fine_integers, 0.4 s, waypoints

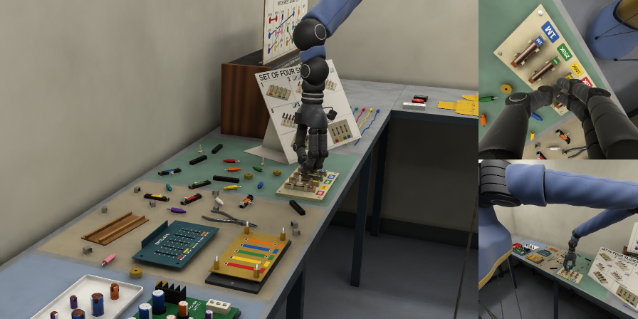R 418 -531 913, 4 9 -100, -30 95 7, 0, tips 0 -7 176, 15 6 177, -15 7 178. Base. Camera 902 998 1465, -18 -93 -32, -98 18 2
41773,-53120,91254,-4588,30496,1231,0,0,-715,17557,1517,595,17664,-1517,654,17757,0,0,0

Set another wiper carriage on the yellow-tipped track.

41759,-53057,90871,-4585,30491,1229,47,0,-148,17304,1517,297,17543,-1517,79,17492,4,-2,-2
